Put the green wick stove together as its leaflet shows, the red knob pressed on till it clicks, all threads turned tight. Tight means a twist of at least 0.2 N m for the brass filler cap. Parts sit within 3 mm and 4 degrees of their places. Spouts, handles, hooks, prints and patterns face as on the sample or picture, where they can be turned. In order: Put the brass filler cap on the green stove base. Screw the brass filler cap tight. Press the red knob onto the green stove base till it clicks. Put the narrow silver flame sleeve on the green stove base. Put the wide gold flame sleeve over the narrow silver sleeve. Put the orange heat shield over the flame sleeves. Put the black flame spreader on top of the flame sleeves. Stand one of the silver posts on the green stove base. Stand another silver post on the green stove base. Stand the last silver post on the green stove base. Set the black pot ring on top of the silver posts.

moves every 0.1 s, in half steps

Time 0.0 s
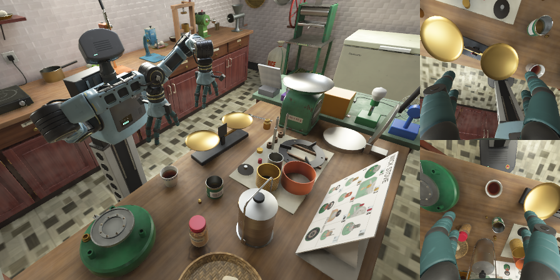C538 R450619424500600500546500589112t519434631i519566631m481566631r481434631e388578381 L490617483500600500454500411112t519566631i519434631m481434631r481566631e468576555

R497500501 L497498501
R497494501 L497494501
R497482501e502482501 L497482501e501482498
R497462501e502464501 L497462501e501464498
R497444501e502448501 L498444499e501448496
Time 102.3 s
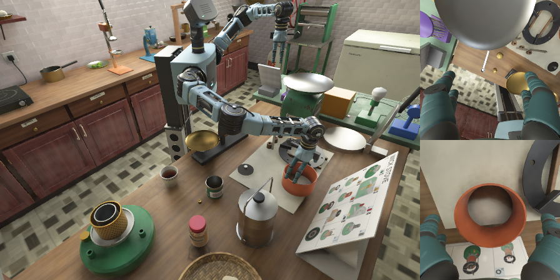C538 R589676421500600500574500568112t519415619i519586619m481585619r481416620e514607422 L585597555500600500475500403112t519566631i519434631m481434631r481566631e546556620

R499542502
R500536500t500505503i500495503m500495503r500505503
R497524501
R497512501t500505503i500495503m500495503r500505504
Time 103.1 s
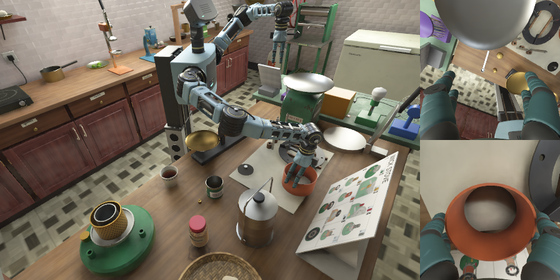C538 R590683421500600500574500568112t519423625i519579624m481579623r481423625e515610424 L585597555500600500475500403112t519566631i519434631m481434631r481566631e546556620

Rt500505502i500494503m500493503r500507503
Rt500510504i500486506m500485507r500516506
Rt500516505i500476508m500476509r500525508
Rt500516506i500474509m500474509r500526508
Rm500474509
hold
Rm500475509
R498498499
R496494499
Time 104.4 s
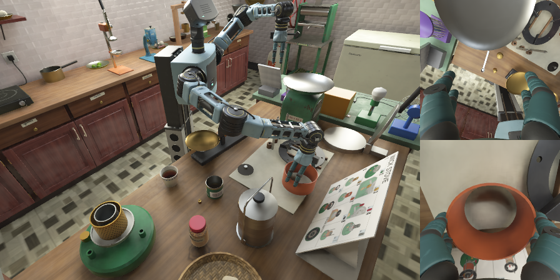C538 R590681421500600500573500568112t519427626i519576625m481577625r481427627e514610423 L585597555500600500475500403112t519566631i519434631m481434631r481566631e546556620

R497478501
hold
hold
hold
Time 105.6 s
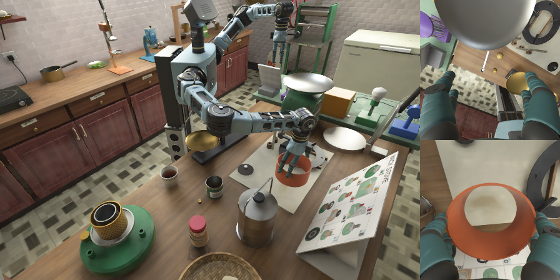C538 R577664419501600499573500568112t519427626i519576625m481576625r481427627e502603414 L585597555500600500475500403112t519566631i519434631m481434631r481566631e546556620

R340422476
R332428474501502503500
R330432473
R327438470501504503500
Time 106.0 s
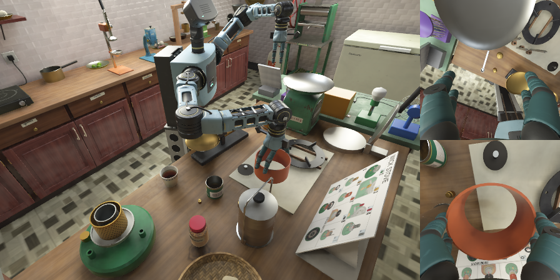C538 R555654415501600500574499567112t519427626i519576625m481576625r481427627e478598407 L585597555500600500475500403112t519566631i519434631m481434631r481566631e546556620

R328442468
R327446464
R327448462e341492537
R328450460499502502500e344500555
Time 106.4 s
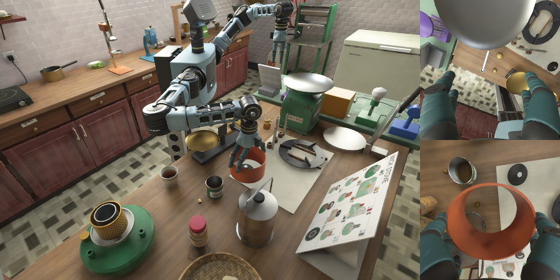C538 R525644409502600500575499566112t519427626i519576625m481576625r481427627e451596409 L585597554500600500475500403112t519566631i519434631m481434631r481566631e546556619

R327452457501504503500
R327456455
R328458453
R329460452e390490595
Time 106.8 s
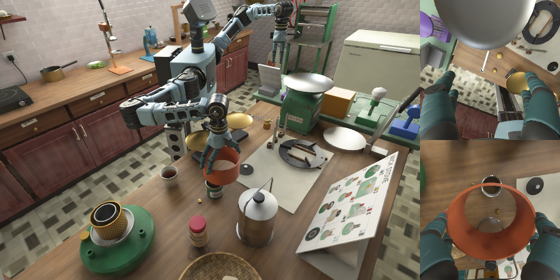C538 R503638402502600500576499565112t519427626i519576625m481576625r481427627e429597421 L585597554500600500475500403112t519566631i519434631m481434631r481566631e547556619

R327460449499502504500
R329462445499504504500
R327464443
R328466439499504502500
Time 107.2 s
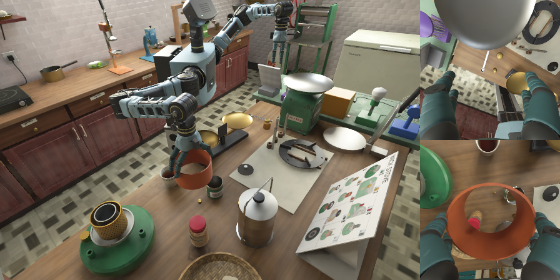C538 R474632392501600500577499564112t519427626i519576625m481576625r481427627e415595436 L585597555500600500475500403112t519566631i519434631m481434631r481566631e547556619

R329470437
R330472433e472500550
R331476431499504502500
R332480429
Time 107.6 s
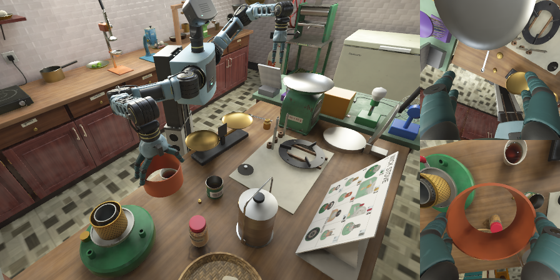C538 R448628382501600500578499563112t519427626i519576625m481576625r481427627e410595444 L585597555500600500475500403112t519566631i519434631m481434631r481566631e547556619

R336484429t499514505i501474509m501473509r501524508
R344488431
R355492435497502501500
R370498440
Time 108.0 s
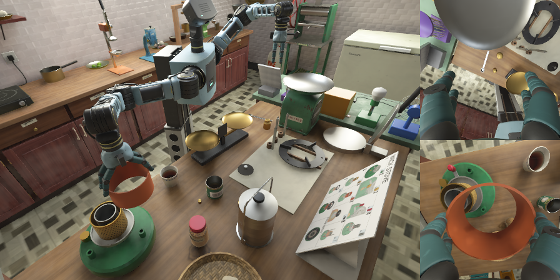C538 R425627371502600501578498562112t519427626i519576625m481576625r481427627e410593444 L585597554500600500475500403112t519566631i519434631m481434631r481566631e547556619

R385504444
R400512451497502503500
R417518459
R433524466499502504500
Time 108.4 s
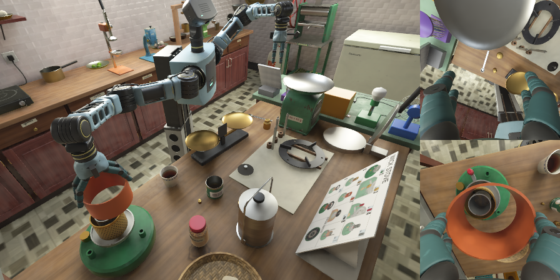C538 R410629363502600500579499562112t519427626i519576625m481576625r481427627e413591438 L585597554500600500475500403112t519566631i519434631m481434631r481566631e547556619

R447530475
R463534484
R478532491
R489524496
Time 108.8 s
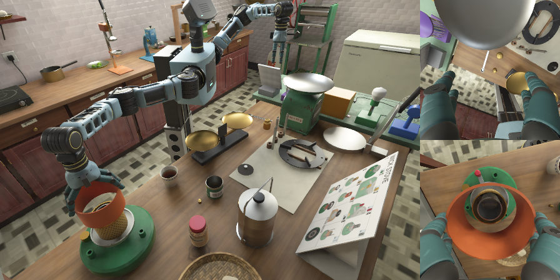C538 R405633360501600500579499561112t519427626i519576625m481576625r481427627e416592435 L585597554500600500475500403112t519566631i519434631m481434631r481566631e547556620

hold
hold
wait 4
R501498504
hold
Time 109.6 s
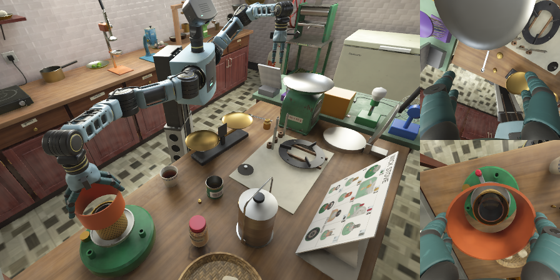C538 R404635360500600500579500561112t519427626i519576625m481576625r481427627e416592435 L585597554500600500475500403112t519566631i519434631m481434631r481566631e547556619

hold
hold
hold
R499504502
R501512503
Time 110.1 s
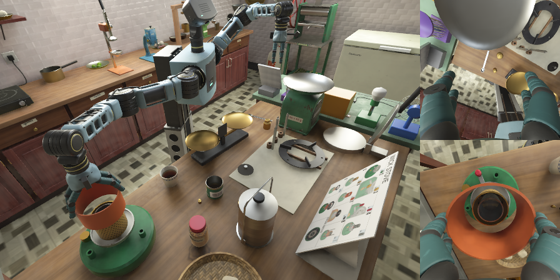C538 R404636360500600500579500561112t519427626i519576625m481576625r481427627e416593435 L585597555500600500475500403112t519566631i519434631m481434631r481566631e547556619

R501530503
R501546503
R499562502
R499572502
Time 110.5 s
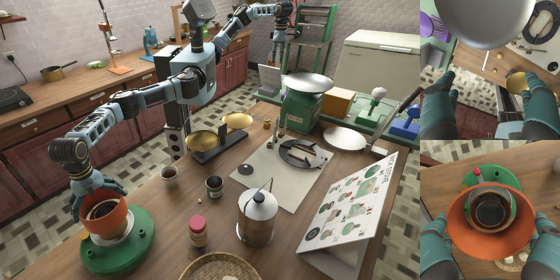C538 R405642360500600500579500561112t519427626i519576625m481576625r481427627e415595435 L585597555500600500475500403112t519566631i519434631m481434631r481566631e547556619

R499574502
R501568503
R501552503
R501536503
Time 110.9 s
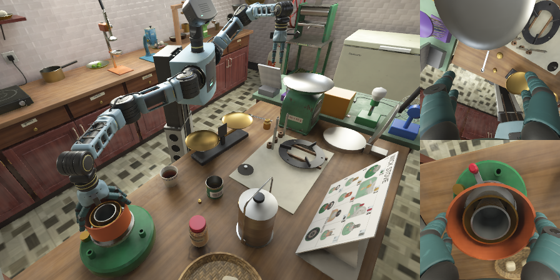C538 R405653360500600500579500561112t519427626i519576625m481576625r481427627e415600436 L585597554500600500475500403112t519566631i519434631m481434631r481566631e547556619

R499520504
hold
hold
hold
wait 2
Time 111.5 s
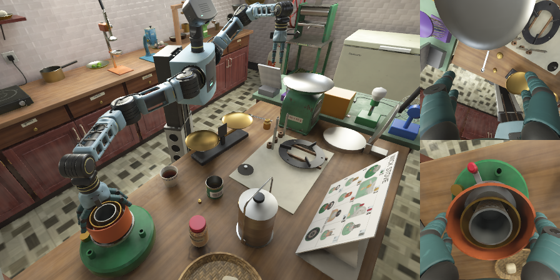C538 R404656360500600500579500561112t519427626i519576625m481576625r481427627e415601436 L585597554500600500475500403112t519566631i519434631m481434631r481566631e547556619

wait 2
R499500502
R499504502i501475509m501474509r501524508
R499508502
R499510502
R499510502
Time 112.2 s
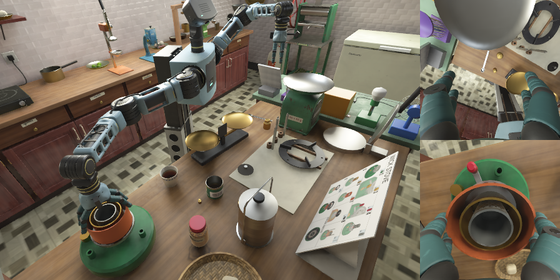C538 R404657360500600500579500561112t519426626i519576625m481576625r481426627e415602436 L585597554500600500475500403112t519566631i519434631m481434631r481566631e547556619

R499510502
R501510503
R501510503
hold
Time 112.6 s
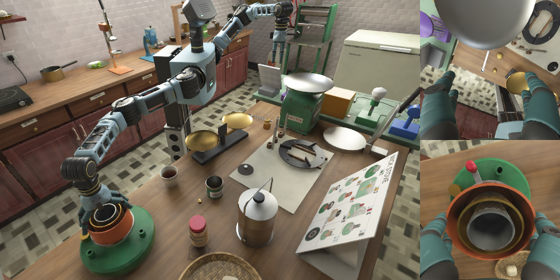C538 R405658360500600500579500561112t519426626i519576625m481576625r481426626e415603436 L585597554500600500475500403112t519566631i519434631m481434631r481566631e547556619

R499504502
hold
hold
hold
R499500502498502499500t499507503i500488505m500487505r500512504
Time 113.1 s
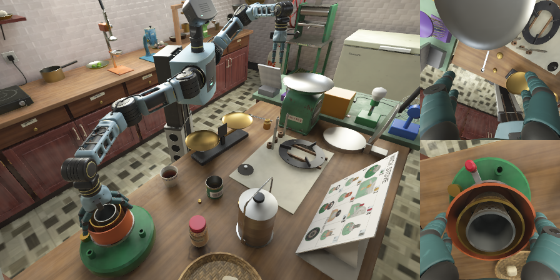C538 R405659360501600500579500561112t519426626i519576625m481576625r481426626e415603436 L585597555500600500475500403112t519566631i519434631m481434631r481566631e547556619

R499498502t500501500i500499500m500499500r500501500
Rt500498499i500502499m500502499r500498499
R499494502t500496497i500504497m500504497r500496497
R499486502t500491495i500508495m500508495r500490494
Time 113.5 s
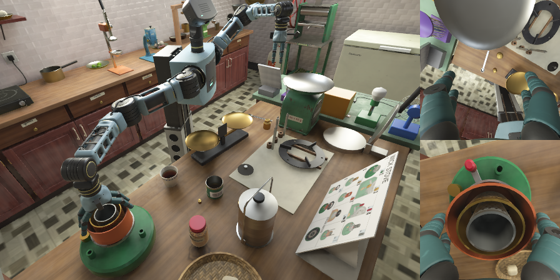C538 R405659360501600499580500561112t519423623i519580623m481580622r481423624e415603436 L585597554500600500475500403112t519566631i519434631m481434631r481566631e547556619

R499476504t500490494i500508495m500508495r500490493
R499458502t500494497i500505497m500505497r500493496
R501444503
R512440508
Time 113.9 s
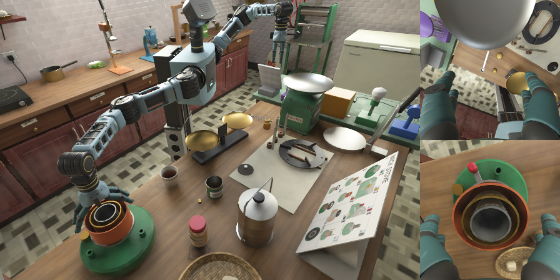C538 R405653360501600499580500561112t519415619i519585619m481585619r481415619e415601436 L585597555500600500475500403112t519566631i519434631m481434631r481566631e547556619

R529446514
R560458523
R586470532500502500500t500506503i500494504m500494504r500506503
R612482542t500512507i500488508m500488508r500512507
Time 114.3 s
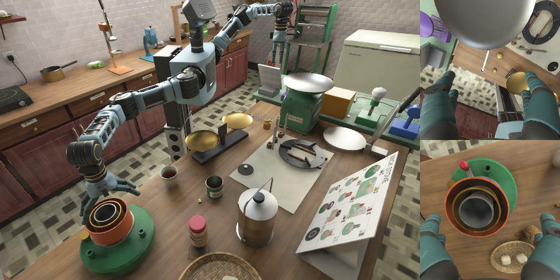C538 R414646363500600499580501560112t519418621i519583621m481583621r481417621e413599439 L585597555500600500475500403112t519566631i519434631m481434631r481566631e547556619

R627494551t500511507r500512507
R637502556503502499500t500512508i500490506m500490507r500512508
R640508562503502499500t500511506i500486506m500486506r500511507
R641514564t500512504i500486505m500486505r500511505
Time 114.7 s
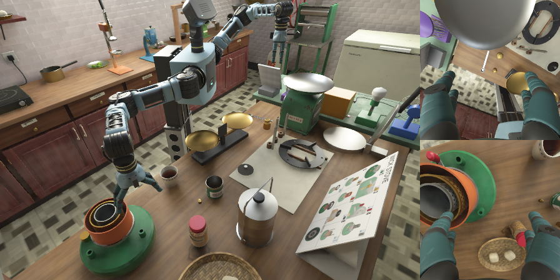C538 R432646370499600499580501559112t519431630i519571628m481571629r481429629e410600443 L585597555500600500475500403112t519566631i519434631m481434631r481566631e547556619

R640518568501502498500t500512501i500489503m500487502r500512502e499516502
R639520570t500512500i500488501m500487501r500511501e504520495
R636522573501504496500t500511500i500487500m500488500r500512500
R636524575t500512500i500488500m500489500r500512500
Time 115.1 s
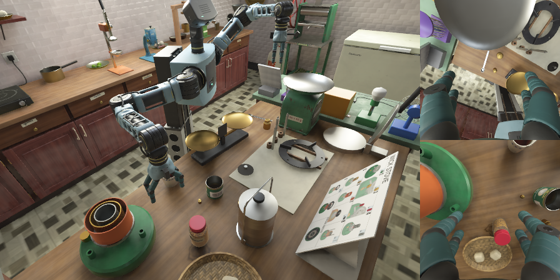C538 R453649379499600498581501558092t519447631i519555631m481554631r481443631e410602443 L585597555500600500475500403112t519566631i519434631m481434631r481566631e547556619

R633528576t500512500i500489500m500489500r500511500
R633530578503502499500t500511500i500488500m500489500r500512500e522508463
R631530582503502499500t500512500i500488500m500489500r500512500e532510453
R629532583t500512500i500488500m500489500r500511500e538506447
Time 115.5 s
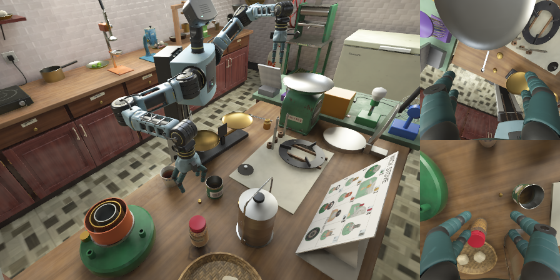C538 R476655392499600499582501557060t519464631i519540631m481540631r481459631e414603438 L585597555500600500475500403112t519566631i519434631m481434631r481566631e547556619

R626532584501502498500t500512500i500488500m500489500r500512500e544504443
R623534588t500512500i500488500m500488500r500512500e554504437
R622536591501502498500t500505500i500488500m500488500r500512500
R619538593t500506500i500493500m500489500r500512500
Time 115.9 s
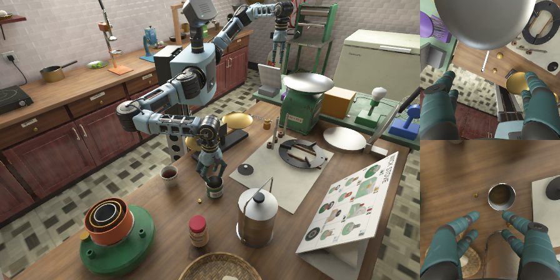C538 R496660405499600499583501556035t519475631i519526631m481527632r481472631e421604428 L585597555500600500475500403112t519566631i519434631m481434631r481566631e547556619

R617540594501502496500i500494500m500494500r500506500
R614544595t500501500i500498500m500498500
R614546597501502496500t500505499i500492498m500493498r500507498
R609548598t500501500i500498500m500498500r500502500
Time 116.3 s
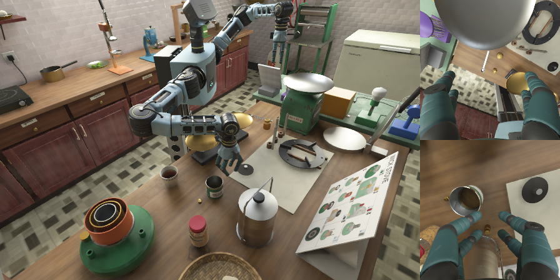C538 R514667419500600499583501555024t519480631i519521631m481520631r481479631e436601417 L585597555500600500475500403112t519566631i519434631m481434631r481566631e547556619

R604548596503502499500i500499500m500499500
R593548591503502499500
R583548583
R571548573501502498500
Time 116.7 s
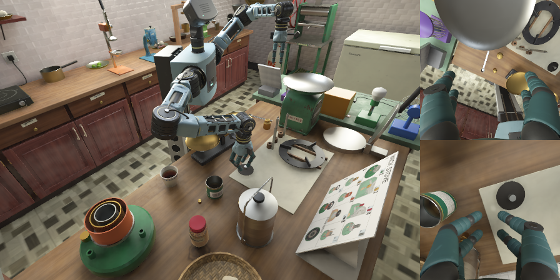C538 R527673431499600499584501555025t519479631i519521631m481520631r481479631e457599408 L585597555500600500475500403112t519566631i519434631m481434631r481566631e547556619

R560546563
R547546551
R536544539
R521540526
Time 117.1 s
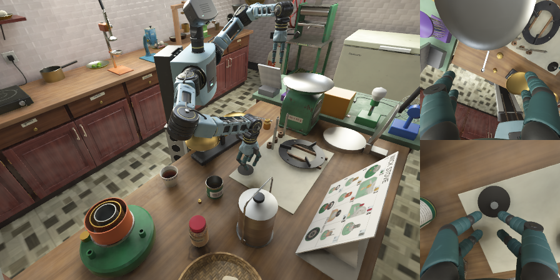C538 R536682440500600499584501554025t519479631i519521631m481520631r481479631e471599407 L585597555500600500475500403112t519566631i519434631m481434631r481566631e547556620

R512532516
R504522508
hold
hold
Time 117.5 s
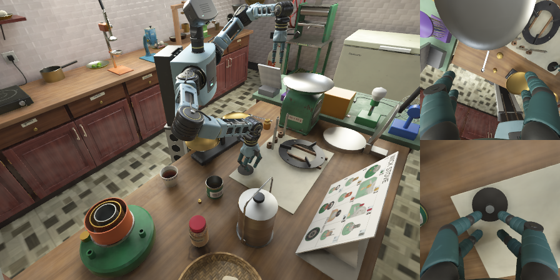C538 R537685441500600500584500554025t519479631i519521631m481520631r481479631e475600407 L585597555500600500475500403112t519566631i519434631m481434631r481566631e547556620

R499500502
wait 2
R497504503
R497512503500502500500
R496522505
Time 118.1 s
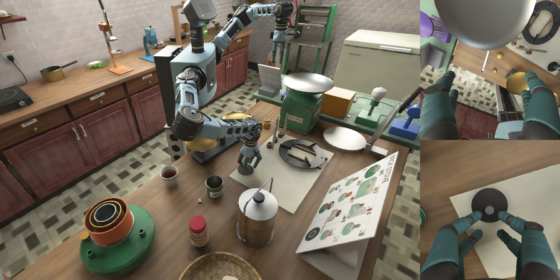C538 R537686442500600500584500554025t519479631i519521631m481520631r481479631e476600407 L585597555500600500475500403112t519566631i519434631m481434631r481566631e547556620

R497530503
R497530503
R497526501t500506500i500495500m500495500r500506500
R497518503
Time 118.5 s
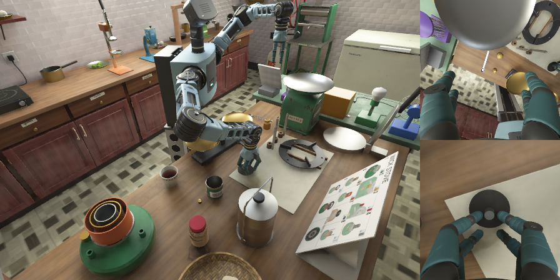C538 R536690442500600500585500553023t519481631i519520631m481520631r481480631e477601407 L585597555500600500475500403112t519566631i519434631m481434631r481566631e547556620

R497510501t500506500i500495500m500495500r500506500
Rt500506500i500495500m500495500r500506500
Rt500506500i500495500m500495500r500506500
R499500502500498500500t500500499i500500499m500495500r500506500
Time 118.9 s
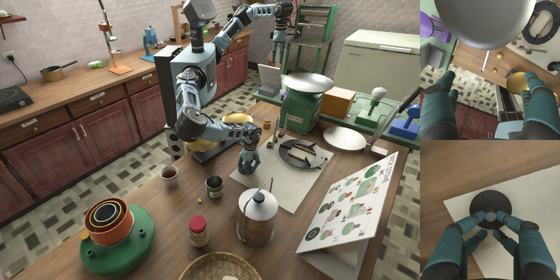C538 R536692442500600500585500553013t519487632i519516632m481513631r481487631e478602407 L585597555500600500475500403112t519566631i519434631m481434631r481566631e547556620

Rm500495500r500506500
Ri500500499m500495500r500506500
Rm500495500r500505500
Rm500499499r500502499
Rt500505499i500492498m500493497r500508496
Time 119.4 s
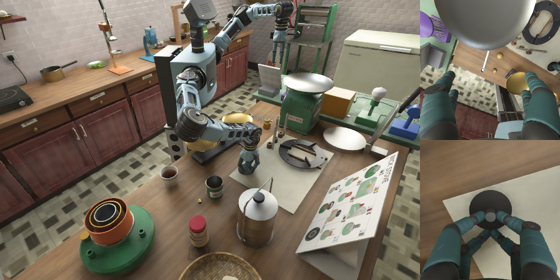C538 R536692442500600500584500554015t519486631i519517631m481508631r481494631e478602407 L585597555500600500475500403112t519566631i519434631m481434631r481566631e547556620

Rt500510496i500485494m500486492r500514492
Rt500512495i500481492m500482490r500518490
R498496499
R497486501t500511495m500483491
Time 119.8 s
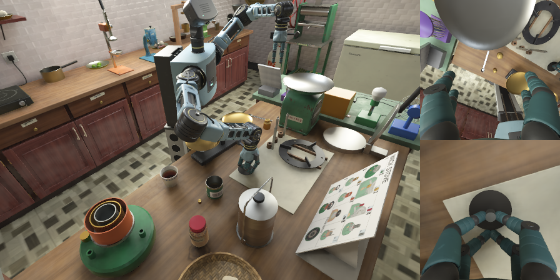C538 R536692442500600500584500554011t519488630i519515630m481506630r481496630e478602407 L585597555500600500475500403112t519566631i519434631m481434631r481566631e547556620

R494472498
R482448484
R465426466
R440410439
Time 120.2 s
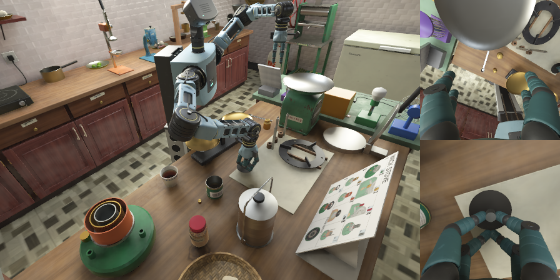C538 R534684439500600500584500554011t519488630i519515630m481506630r481496630e472600407 L585597555500600500475500403112t519566631i519434631m481434631r481566631e547556620

R417404419500502500500e347496520
R397408402e327510537
R385414394500504500500e327522556
R377422391e341526571
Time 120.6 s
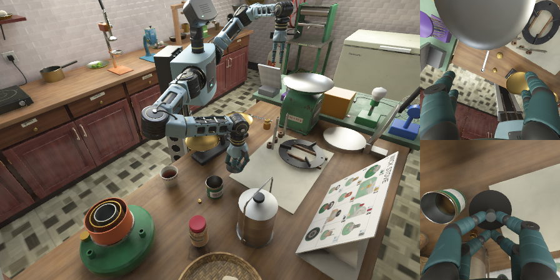C538 R519670423501600500585499553011t519488630i519515630m481506630r481496630e447601411 L585597555500600500475500403112t519566631i519434631m481434631r481566631e546556619

R373428392e357524580
R366434392499502502500e381518584
R362438393499504504500e398514583
R358440394e416508578
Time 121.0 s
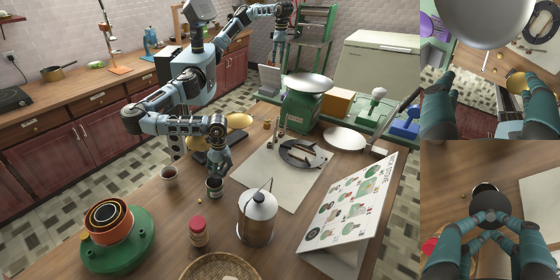C538 R499659407501600500586499552011t519488630i519515630m481506630r481496630e426604424 L585597555500600500475500403112t519566631i519434631m481434631r481566631e547556619

R355442397499504502500e430506574
R352446398499504502500e443500566
R349448401e457498556
R346452405e466494546
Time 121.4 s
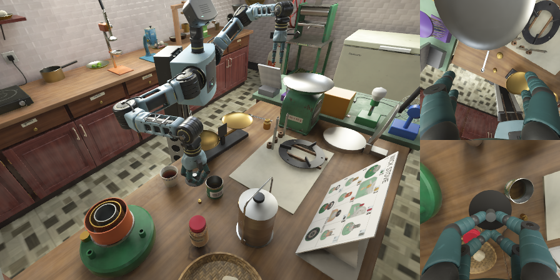C538 R477651390501600500586499550011t519488630i519515630m481506630r481496630e416605435 L585597555500600500475500403112t519566631i519434631m481434631r481566631e547556619

R345454408497504501500e473494540
R341458412e481488527
R338460415497504501500e489486515
R337462419499504502500
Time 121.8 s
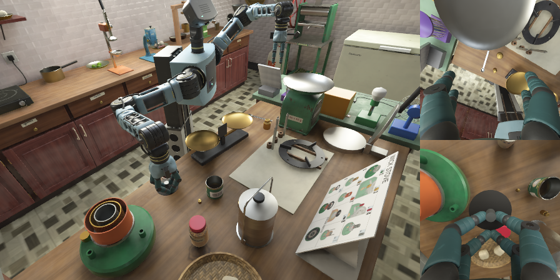C538 R453645376501600500587499549011t519488630i519515630m481506630r481496630e412604440 L585597555500600500475500403112t519566631i519434631m481434631r481566631e547556619

R336466422
R342472429
R351478435497504503500
R365484444
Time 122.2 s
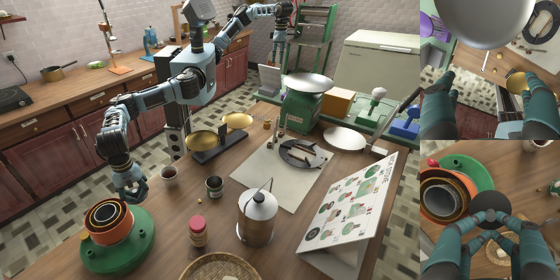C538 R429641365502600501588498547011t519488630i519515630m481506630r481496630e413600439 L585597554500600500475500403112t519566631i519434631m481434631r481566631e547556619

R377490452
R393498461
R407504468
R426510474499502502500
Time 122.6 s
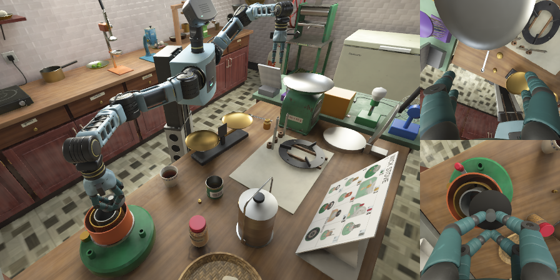C538 R415641359501600500588499547011t519488630i519515630m481506630r481496630e415597435 L585597555500600500475500403112t519566631i519434631m481434631r481566631e547556619

R441516481
R460524487t500510496i500481491
R475526494
R486520498
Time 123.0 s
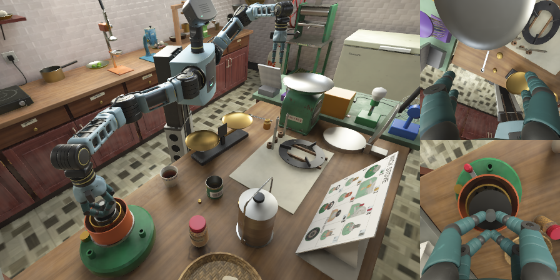C538 R407645357501600500589499546011t519488630i519515630m481506630r481496630e418597432 L585597554500600500475500403112t519566631i519434631m481434631r481566631e547556619

hold
hold
R499500502
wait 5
R499500502
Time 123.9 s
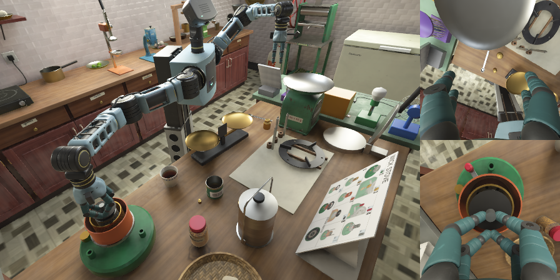C538 R406646356500600500589500546011t519488630i519515630m481506630r481496630e418598432 L585597554500600500475500403112t519566631i519434631m481434631r481566631e547556619

R500504500
R502508501
R502510501
R500510500
